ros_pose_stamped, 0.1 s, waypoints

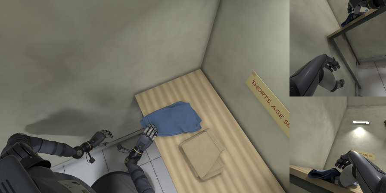R 532 29 839, 94 15 -30, 32 -19 93, 29, tips 15 23 124, 21 66 125, 4 67 125, -12 69 122, -27 67 109. L 340 243 662, 41 -19 -89, -91 0 -41, 36, tips 15 -21 124, 21 -72 126, 4 -72 125, -13 -73 122, -28 -75 109. Base. Camera 287 -238 1916, 32 34 -89, 60 -79 -9
right_pose: {position: {x: 0.5317, y: 0.0285, z: 0.8393}, orientation: {x: 0.594, y: 0.544, z: 0.493, w: 0.328}}
right_gripper: {position: 0.0294}
right_thumb: {thumb_x: 0.0154, thumb_y: 0.0225, thumb_z: 0.1243}
right_index: {index_x: 0.0206, index_y: 0.0663, index_z: 0.1254}
right_middle: {middle_x: 0.0040, middle_y: 0.0675, middle_z: 0.1251}
right_ring: {ring_x: -0.0121, ring_y: 0.0692, ring_z: 0.1217}
right_little: {little_x: -0.0274, little_y: 0.0669, little_z: 0.1091}
left_pose: {position: {x: 0.3396, y: 0.2429, z: 0.6624}, orientation: {x: -0.672, y: 0.704, z: -0.216, w: 0.082}}
left_gripper: {position: 0.0358}
left_thumb: {thumb_x: 0.0150, thumb_y: -0.0214, thumb_z: 0.1244}
left_index: {index_x: 0.0214, index_y: -0.0719, index_z: 0.1255}
left_middle: {middle_x: 0.0041, middle_y: -0.0724, middle_z: 0.1249}
left_ring: {ring_x: -0.0128, ring_y: -0.0727, ring_z: 0.1217}
left_little: {little_x: -0.0277, little_y: -0.0748, little_z: 0.1089}
base: {forward: 0.0000, left: 0.0000, turn_left: 0.000}

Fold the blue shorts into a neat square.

right_pose: {position: {x: 0.5299, y: 0.0290, z: 0.8336}, orientation: {x: 0.593, y: 0.547, z: 0.490, w: 0.330}}
right_gripper: {position: 0.0155}
right_thumb: {thumb_x: 0.0155, thumb_y: 0.0296, thumb_z: 0.1244}
right_index: {index_x: 0.0206, index_y: 0.0583, index_z: 0.1254}
right_middle: {middle_x: 0.0040, middle_y: 0.0594, middle_z: 0.1251}
right_ring: {ring_x: -0.0121, ring_y: 0.0612, ring_z: 0.1217}
right_little: {little_x: -0.0274, little_y: 0.0587, little_z: 0.1091}
left_pose: {position: {x: 0.3398, y: 0.2436, z: 0.6632}, orientation: {x: -0.673, y: 0.701, z: -0.221, w: 0.082}}
left_gripper: {position: 0.0363}
left_thumb: {thumb_x: 0.0152, thumb_y: -0.0208, thumb_z: 0.1244}
left_index: {index_x: 0.0214, index_y: -0.0725, index_z: 0.1253}
left_middle: {middle_x: 0.0043, middle_y: -0.0732, middle_z: 0.1256}
left_ring: {ring_x: -0.0128, ring_y: -0.0728, ring_z: 0.1218}
left_little: {little_x: -0.0277, little_y: -0.0749, little_z: 0.1088}
base: {forward: -0.0013, left: 0.0000, turn_left: 0.000}
